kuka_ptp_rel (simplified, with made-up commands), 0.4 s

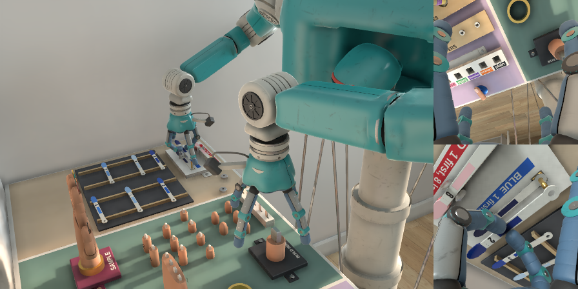R joints -50 49 18 114 54 -72 13, 82 -566 43, -1 -2 -100, 94 -35 0, 5, tips 0 -9 111, 87 0 116, 0 9 111, -87 0 116. L joints 85 14 -81 94 -97 82 6, 349 -46 211, 0 0 -100, 0 -100 0, 126, tips 0 73 123, 73 0 123, 0 -73 123, -73 0 123. Torso joints 574. Base. Camera 817 310 666, -62 -62 -47, -69 72 -4

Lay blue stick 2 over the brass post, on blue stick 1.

R: PTP_REL {A1 0.09, A2 -0.35, A3 -0.46, A4 -0.69, A5 -0.34, A6 0.63, A7 -0.46}
R: GRIP(0.0)
L: PTP_REL {A1 0.00, A2 0.01, A3 0.00, A4 0.05, A5 -0.01, A6 0.00, A7 0.04}
